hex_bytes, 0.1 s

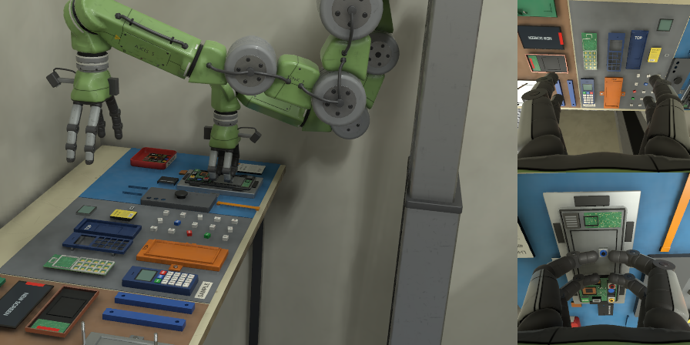R -59 728 1802, 0 100 0, -19 0 -98, 12, tips 18 -14 131, 18 14 131, -18 14 131, -18 -14 131. L -296 506 1409, 0 100 0, 20 0 98, 126, tips 18 74 147, 18 -74 147, -18 -74 147, -18 74 147. Base. Camera 1616, 1 37 93, 100 -4 0

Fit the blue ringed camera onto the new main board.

7F68058098008017E3E83800800800800800800800800800800800800800800800800800800000800800800800800800800800800800800800800800800
